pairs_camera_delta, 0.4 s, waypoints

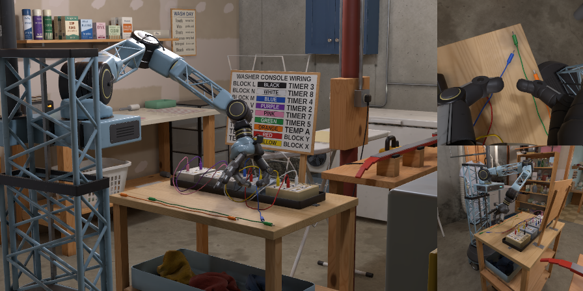R 121 139 2239, 17 92 -35, -89 -1 -45, 20, tips 0 -23 158, 30 124 157, 0 21 160, -30 125 157. Base. Camera 607, -1 -99 -16

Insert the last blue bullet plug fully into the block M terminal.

position x=+18 y=+60 z=-42 rotation rx=-16.0 ry=+21.7 rz=+3.2 grip=-1 thumb thumb_x=+0 thumb_y=+0 thumb_z=+0 index index_x=+0 index_y=+1 index_z=-1 middle middle_x=+0 middle_y=+0 middle_z=+0 ring ring_x=+0 ring_y=+0 ring_z=+1 | base forward=+0 left=+0 turn_left=+0.0
